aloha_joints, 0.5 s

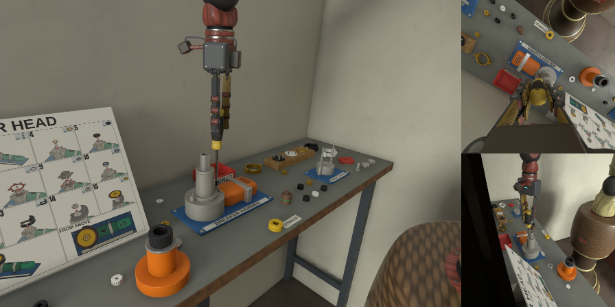R joints 15 10 27 87 0 55 143, 587 -149 234, 0 0 -100, -36 93 0, 31. Torso joints 262. Camera 212 401 411, 49 -80 -36, -85 -53 3
[0.266, 0.172, 0.479, 1.525, 0.005, 0.958, 2.500, 0.23, 0.262]

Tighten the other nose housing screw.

[0.263, 0.174, 0.474, 1.518, 0.005, 0.974, 1.425, 0.16, 0.262]
